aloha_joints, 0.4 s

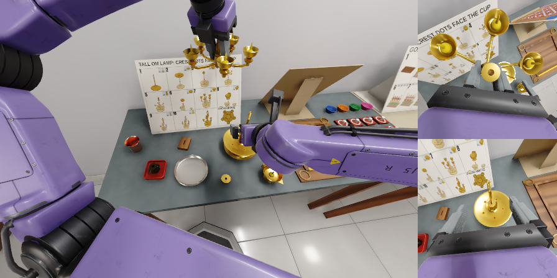R joints 132 34 75 133 47 78 66, 447 -5 171, 74 26 -63, 34 -94 2, 94. L joints 150 30 60 84 95 94 6, 551 130 332, 46 -10 -88, -21 -98 0, 29. Torso joints 608. Base. Head 18 52. Camera 123 24 497, 59 19 -79, 31 -95 0
[2.621, 0.515, 1.055, 1.464, 1.663, 1.636, 0.099, 0.31, 2.305, 0.602, 1.312, 2.316, 0.823, 1.359, 1.143, 1.00, 0.608, 0.000, 0.000, 0.000, 0.312, 0.905]

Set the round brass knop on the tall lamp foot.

[2.592, 0.481, 1.097, 1.638, 1.655, 1.516, 0.350, 0.00, 2.211, 1.026, 1.451, 2.280, 1.523, 1.075, 0.075, 1.00, 0.608, 0.000, 0.000, 0.000, 0.314, 0.902]
